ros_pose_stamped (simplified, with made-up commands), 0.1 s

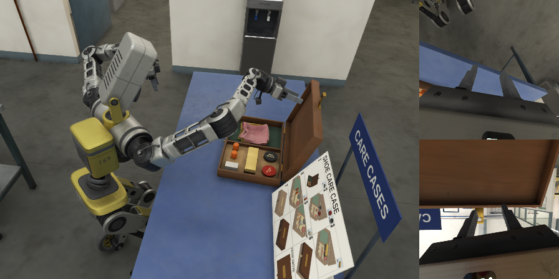R 659 -376 311, 67 -64 -37, 61 76 -21, 53. L 363 245 162, 17 -11 -98, 56 83 0, 50. Base. Camera -318 -983 1037, 49 57 -66, 78 -63 3
right_pose: {position: {x: 0.6591, y: -0.3758, z: 0.3108}, orientation: {x: 0.217, y: 0.799, z: -0.266, w: 0.494}}
right_gripper: {position: 0.0525}
left_pose: {position: {x: 0.3628, y: 0.2454, z: 0.1619}, orientation: {x: 0.291, y: 0.951, z: -0.030, w: 0.096}}
left_gripper: {position: 0.0499}
base: {forward: 0.0000, left: 0.0000, turn_left: 0.000}

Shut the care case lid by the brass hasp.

right_pose: {position: {x: 0.6597, y: -0.3979, z: 0.3406}, orientation: {x: 0.302, y: 0.737, z: -0.269, w: 0.541}}
left_pose: {position: {x: 0.3628, y: 0.2454, z: 0.1618}, orientation: {x: 0.291, y: 0.951, z: -0.030, w: 0.096}}
